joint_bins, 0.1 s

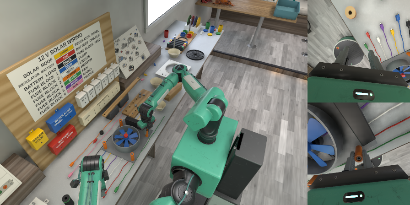R joints 90 43 -101 125 83 -81 103, 444 -149 54, 0 0 -100, -34 -94 0, 21. L joints 115 74 -102 131 103 -96 -74, 408 335 209, 0 1 -100, 76 -65 -1, 56. Torso joints 589. Base. Camera 14 584 1160, 33 -63 -70, -88 -47 1

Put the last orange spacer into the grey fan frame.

128 128 128 128 128 128 128 46 128 128 128 128 128 128 128 131 128 128 128 128
